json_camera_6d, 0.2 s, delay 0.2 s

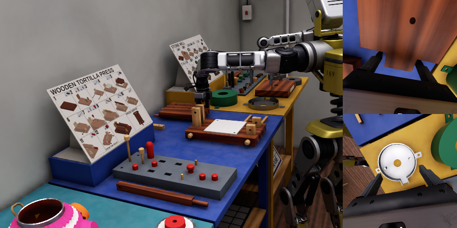R 484 -173 1933, 0 98 22, -80 -13 59, 100. L 170 -8 1865, 9 94 33, 46 -33 83, 90. Base. Camera 643, -9 -94 -33
{"right": {"position": [0.484, -0.173, 1.933], "rotation": [-0.602, 0.175, -0.779, -0.798, -0.127, 0.589], "gripper": 0.100}, "left": {"position": [0.170, -0.008, 1.865], "rotation": [-0.886, -0.076, 0.458, 0.455, -0.332, 0.826], "gripper": 0.090}, "base": [0.000, 0.000, 0.000]}

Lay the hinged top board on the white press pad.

{"right": {"position": [0.484, -0.173, 1.933], "rotation": [-0.602, 0.175, -0.779, -0.798, -0.127, 0.589], "gripper": 0.052}, "left": {"position": [0.167, -0.050, 1.852], "rotation": [-0.881, -0.078, 0.466, 0.464, -0.330, 0.822], "gripper": 0.090}, "base": [0.000, 0.000, 0.000]}
